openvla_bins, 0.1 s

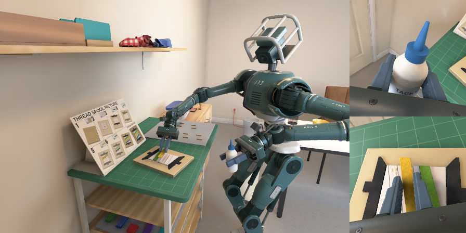R -58 169 1057, -22 84 -49, -96 -9 28, 18. L 186 156 746, -89 44 -10, -25 -29 92, 38. Base. Camera 550, 0 -95 -31

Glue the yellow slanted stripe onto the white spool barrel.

128 131 129 129 128 128 0 128 128 128 128 128 128 66 128 128 128
